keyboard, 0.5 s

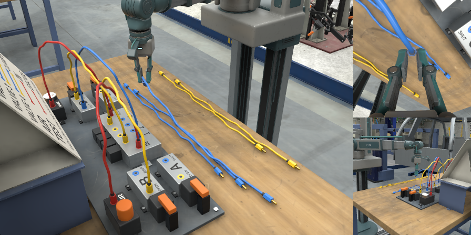R -116 495 979, 0 100 2, -99 0 15, 13. Camera 633, -2 55 83, 100 3 0

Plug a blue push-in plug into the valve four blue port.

> a22 f5 s48 k18 e18 j7 x13
